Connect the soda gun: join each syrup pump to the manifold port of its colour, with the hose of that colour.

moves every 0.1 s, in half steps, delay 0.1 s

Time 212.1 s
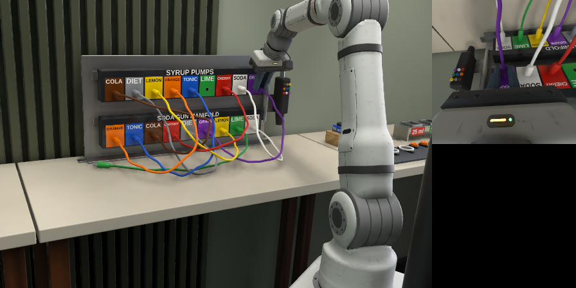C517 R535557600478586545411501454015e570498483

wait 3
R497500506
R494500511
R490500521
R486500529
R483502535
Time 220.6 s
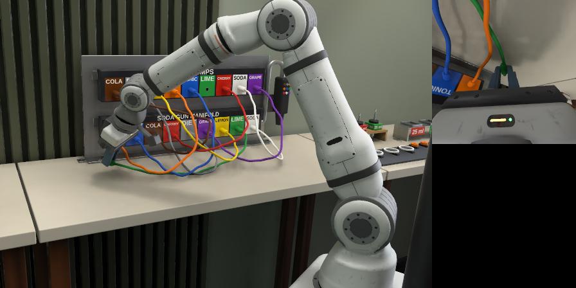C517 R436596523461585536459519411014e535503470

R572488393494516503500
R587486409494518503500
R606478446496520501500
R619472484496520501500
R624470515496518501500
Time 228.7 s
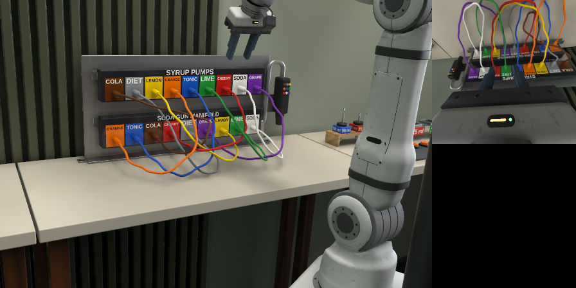C517 R515528547479587544411501455040e581493447

hold
hold
hold
hold
hold
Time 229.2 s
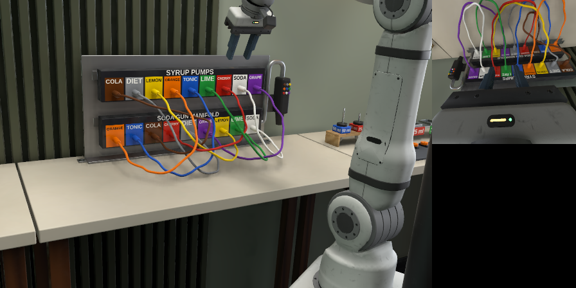C517 R515528547479587544411501455040e581493447

done
